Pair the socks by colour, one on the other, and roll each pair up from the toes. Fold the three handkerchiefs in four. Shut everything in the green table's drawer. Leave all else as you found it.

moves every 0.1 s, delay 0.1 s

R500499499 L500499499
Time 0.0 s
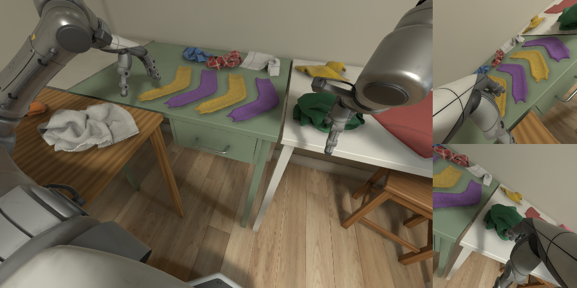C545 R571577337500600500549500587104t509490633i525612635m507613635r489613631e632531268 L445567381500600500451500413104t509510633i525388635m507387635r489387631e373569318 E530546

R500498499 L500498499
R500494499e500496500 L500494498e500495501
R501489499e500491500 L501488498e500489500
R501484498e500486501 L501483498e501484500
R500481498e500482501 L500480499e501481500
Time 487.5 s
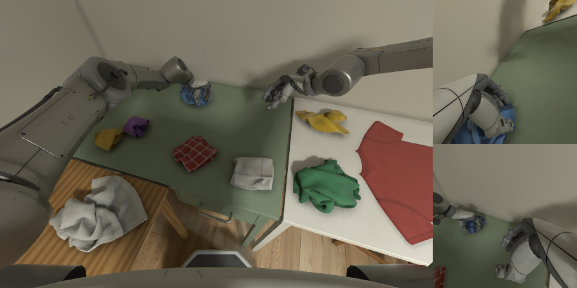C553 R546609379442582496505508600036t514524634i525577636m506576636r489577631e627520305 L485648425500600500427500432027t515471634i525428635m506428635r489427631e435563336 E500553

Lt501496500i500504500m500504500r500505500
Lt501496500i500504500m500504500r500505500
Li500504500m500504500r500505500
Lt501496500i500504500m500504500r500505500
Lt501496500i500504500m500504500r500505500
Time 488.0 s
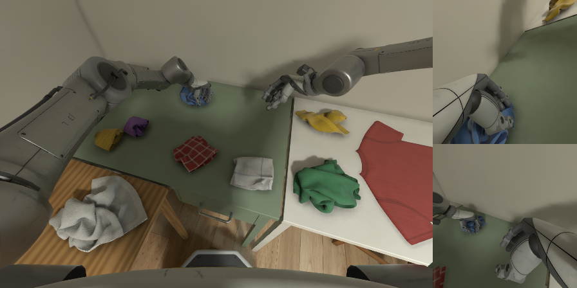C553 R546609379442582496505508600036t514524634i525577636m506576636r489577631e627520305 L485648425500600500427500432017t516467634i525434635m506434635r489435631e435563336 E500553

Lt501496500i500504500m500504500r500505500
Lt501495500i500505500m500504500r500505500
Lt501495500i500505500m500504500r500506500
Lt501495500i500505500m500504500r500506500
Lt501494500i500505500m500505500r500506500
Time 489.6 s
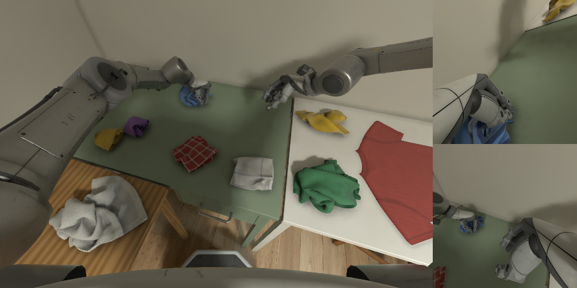C553 R546609379442582496505508600036t514524634i525577636m506576636r489577631e627520305 L485648426500600500427500432000t517457635i526446636m506444635r489448632e435564336 E500553

L498501497t505460479
Lt505460479m500512494
L498501497t505460479
Lt505460479
Lt505460479
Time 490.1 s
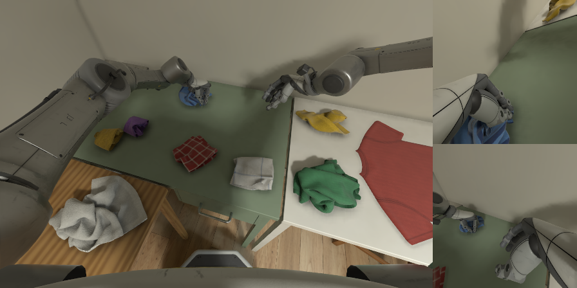C553 R546609379442582496505508600036t514524634i525577636m506576636r489577631e627520305 L485648425500600500427500432000t517457635i526446636m508444635r489448632e434563336 E500553

L498501496t505460479
Lt505460479
Lt505460479
Lt505460479
Lt505460479
Lt505460478
Lt505460478
Lt505460478
L499498497t505460479
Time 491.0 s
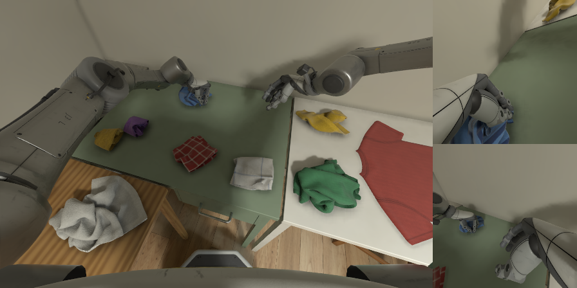C553 R546609379442582496505508600036t514524634i525577636m506576636r489577631e627520305 L484648425500600500427500432000t517457635i526445636m508444635r489448632e434563336 E500553

L499494496t505460479
L498488495t505460478
L498482494t505460478
L499479493t505460478
L499478493t505461479
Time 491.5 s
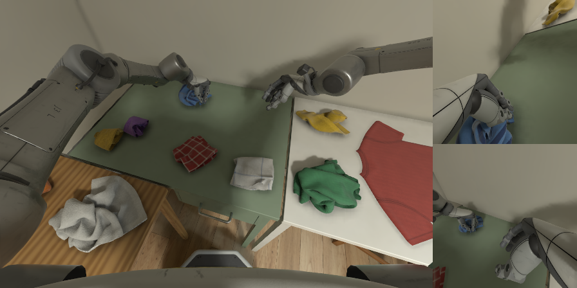C553 R546609379442582496505508600036t514524634i525577636m506576636r489577631e627520305 L484642423500600500427500432000t517457635i526446636m508443636r489448632e430554337 E500553

L499476492t505460479i493522489m498514493
L499472491t505460479
L499468489t505460478
L499464486t505460479
L498461484t505460479i493522489
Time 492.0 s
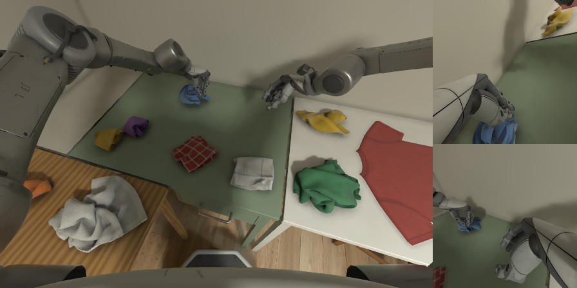C553 R546609379442582496505508600036t514524634i525577636m506576636r489577631e627520305 L484627418500600500427500432000t517457635i526447635m510443636r489448632e424537336 E500553

L498458484t505460479
L499458484t506459478
L499460484t506460478i493523488
L499463485t506459478
L499465486t506459478
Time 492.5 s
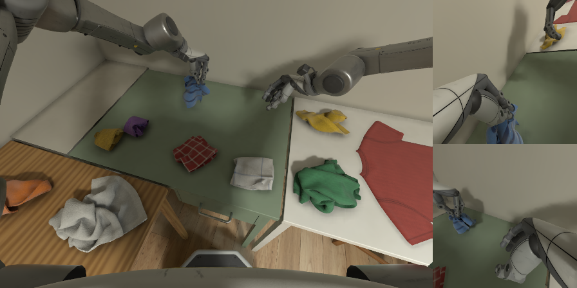C553 R546609379442582496505508600036t514524634i525577636m506576636r489577631e627520305 L484606411500600501427500432000t517456635i526447635m510442636r489448632e419516331 E500553

L499467487t505460478
L499467487t505460478
L499468487t505460478
L499468487t505460478
L499470488t505460478
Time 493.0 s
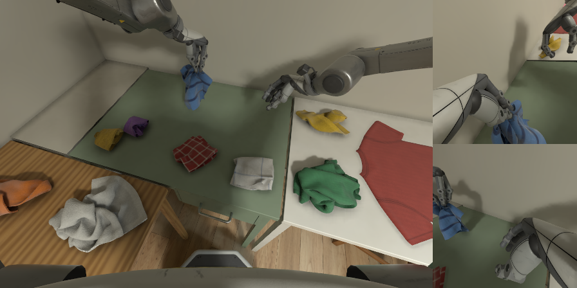C553 R546609379442582496505508600036t514524634i525577636m506576636r489577631e627520305 L484589404500600500427500432000t517456635i525447635m510442636r489448631e418501325 E500553

L498470488t505460478
L498471488t505460478
L499471488t505460478
L499472487t505460478
L499473488t505460478
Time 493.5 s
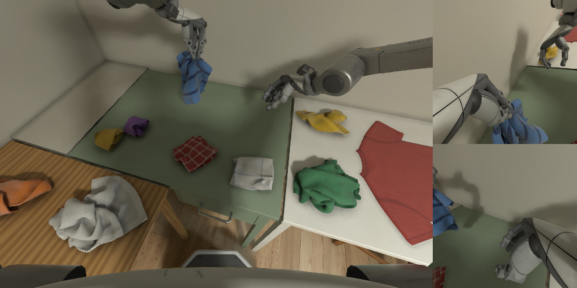C553 R546609379442582496505508600036t514524634i525577636m506576636r489577631e627520305 L484574398500600500427500432000t517456635i525447635m510442636r489448631e416490318 E500553

L499479491t505460478
L498490495t505460478
Lt505460478
L499500499t505460478
Lt505460478
